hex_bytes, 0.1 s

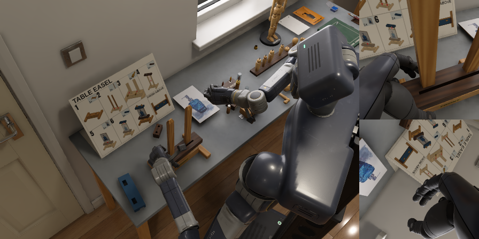R 149 1058 953, -17 35 92, -95 19 -24, 30, tips 14 25 124, 24 70 125, 6 69 125, -10 40 66, -21 39 59. L -43 1162 679, 37 87 33, 67 0 -74, 73, tips 15 -3 125, 24 -90 126, 6 -91 126, -10 -41 64, -21 -39 59. Base. Camera 1268, 0 80 60, 100 0 0

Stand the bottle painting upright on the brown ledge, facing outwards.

800800800800800800AFE8008008008008008008008008008008008008008008007DD7FB7858008008003D7800800800800800800800800800800800800800800800800800800
